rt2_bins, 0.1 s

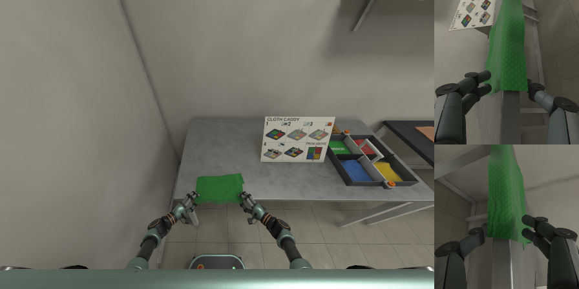R 439 -134 793, 71 67 -23, 31 0 95, 47, tips 0 -32 146, 12 31 147, -12 31 147. L 441 116 792, 70 -68 -23, -31 1 -95, 47, tips 0 32 145, 12 -32 147, -12 -31 147. Base. Head 0 49. Camera 132 0 1610, 66 0 -75, 0 -100 0

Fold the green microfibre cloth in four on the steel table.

0 126 128 131 128 128 128 164 128 129 128 128 127 128 128 127 128 126 128 132 128 128 128 165 128 127 128 128 128 128 128 128 128 128 128 128 128 128
